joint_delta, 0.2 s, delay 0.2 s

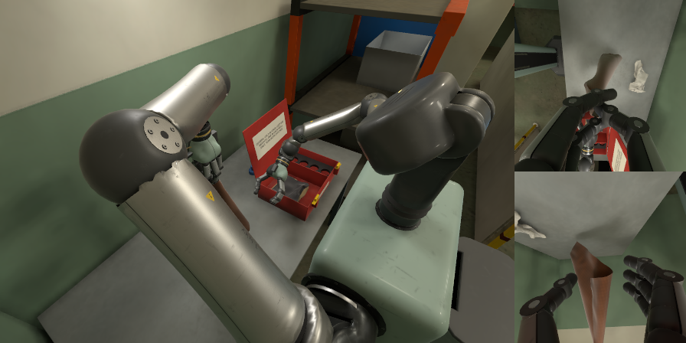R joints 91 70 -122 102 -28 41 -50, 467 -233 246, -1 82 -57, -100 -1 0, 69, tips 0 -44 145, 23 43 146, 0 42 147, -23 43 146. L joints 139 7 -117 90 -71 48 -10, 506 11 530, 0 1 -100, 100 -1 0, 0, tips 0 0 141, 23 13 139, 0 -13 149, -23 13 140. Torso joints 888. Base. Camera 102 329 1016, 43 -59 -69, -82 -58 -1

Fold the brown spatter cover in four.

R500500500500500500500501t500500500i500500500m500501500r500500500 L500500500500500500499500t500484489i500500500m500523490r500500500 B500500500
